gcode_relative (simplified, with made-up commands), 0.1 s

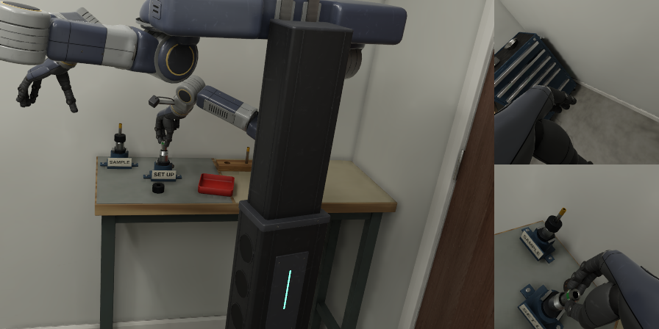R 556 38 127, 6 -1 -100, 99 12 5, 13, tips 15 33 124, 24 61 125, 6 61 125, -10 42 56, -22 42 51. L 360 400 314, 11 -9 -99, -65 -76 0, 96, tips 15 12 123, 21 -106 124, 4 -106 125, -13 -107 122, -28 -104 102. Base. Camera -956 568 704, 81 -45 -37, -44 -89 11

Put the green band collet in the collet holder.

T1 G91 G1 X0.0 Y-0.4 Z-2.5 A0.0 B0.0 C0.0 S0.5
